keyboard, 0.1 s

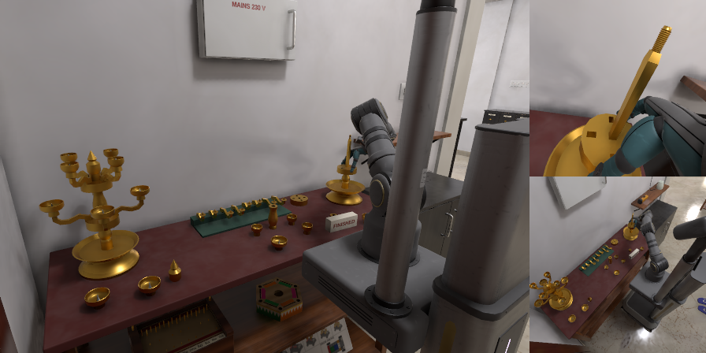R 358 372 1256, -43 90 -1, -8 -3 100, 81, tips 12 -10 103, 19 88 105, 5 90 105. Base. Camera 523, 0 32 95, 100 -1 0

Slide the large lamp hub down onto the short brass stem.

> r5 thumb 1 1 0
